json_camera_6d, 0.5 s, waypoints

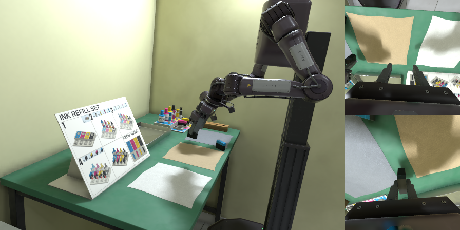R 113 93 1445, -32 85 42, -64 13 -76, 19. L 117 58 1151, -39 85 36, -40 20 -90, 55. Base. Camera 499, 9 -97 -25
{"right": {"position": [0.113, 0.093, 1.445], "rotation": [0.701, 0.513, -0.496, -0.636, 0.134, -0.760], "gripper": 0.019}, "left": {"position": [0.117, 0.058, 1.151], "rotation": [0.829, 0.496, -0.259, -0.397, 0.196, -0.897], "gripper": 0.055}, "base": [0.000, 0.000, 0.000]}

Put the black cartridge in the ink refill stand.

{"right": {"position": [0.151, 0.018, 1.620], "rotation": [0.794, 0.482, -0.370, -0.498, 0.167, -0.851], "gripper": 0.014}, "left": {"position": [0.118, 0.057, 1.152], "rotation": [0.829, 0.497, -0.259, -0.397, 0.195, -0.897], "gripper": 0.055}, "base": [0.000, 0.000, 0.000]}
